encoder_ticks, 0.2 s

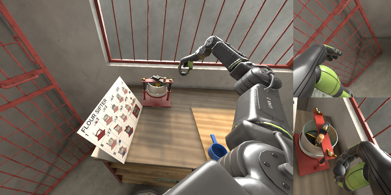R joints 91 68 -78 49 107 -72 -37, 536 -567 281, -2 6 -100, 96 29 0, 18, tips 15 28 124, 24 63 126, 6 61 125, -10 43 56, -22 42 51. L joints 83 77 -38 125 83 -106 51, 375 343 416, 1 0 -100, -98 -17 -1, 96, tips 15 12 123, 21 -106 124, 4 -106 125, -13 -107 122, -28 -104 102. Torso joints 464. Base. Head -29 42. Camera 96 -41 640, 65 -36 -67, -49 -87 0
3086,2826,1155,2611,3260,1233,1627,18,15,28,124,24,63,126,6,61,125,-10,43,56,-22,42,51,2997,2922,1612,3473,2991,839,2627,96,15,12,123,21,-106,124,4,-106,125,-13,-107,122,-28,-104,102,464,0,0,2048,1717,2525

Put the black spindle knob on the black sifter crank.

3086,2828,1156,2614,3260,1234,1628,3,17,45,119,22,53,123,6,55,122,-10,42,56,-21,41,52,2998,2922,1612,3474,2992,838,2628,96,15,12,123,21,-106,124,4,-106,125,-13,-107,122,-28,-104,102,464,3,8,2110,1716,2525
